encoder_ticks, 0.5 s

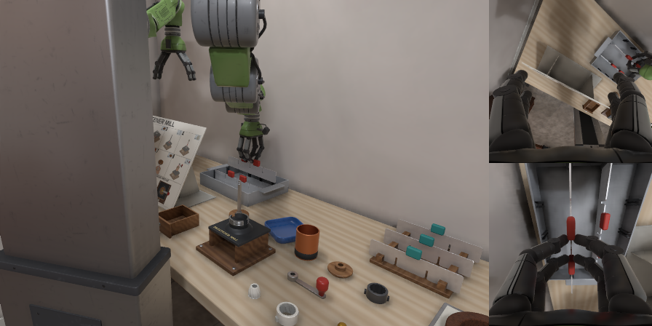R joints -7 44 17 33 142 115 3, 665 -124 116, -1 -1 -100, -83 55 1, 6, tips 18 -9 146, 18 12 145, -18 12 145, -18 -10 146. L joints 0 70 36 9 118 151 -152, 689 199 416, 0 0 -100, 0 -100 0, 126, tips 18 74 147, 18 -74 147, -18 -74 147, -18 74 147. Torso joints 822. Base. Camera -523 -378 475, 93 22 -30, 24 -97 2
1964,2551,2238,2418,3658,3357,2080,6,18,-9,146,18,12,145,-18,12,145,-18,-10,146,2049,2840,2454,2146,3386,3762,313,126,18,74,147,18,-74,147,-18,-74,147,-18,74,147,822,0,0,2048

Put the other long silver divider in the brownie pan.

1964,2562,2211,2413,3676,3324,2099,0,18,9,136,19,-16,130,-17,-15,130,-17,17,131,2049,2840,2454,2146,3386,3762,313,126,18,74,147,18,-74,147,-18,-74,147,-18,74,147,822,0,0,2048
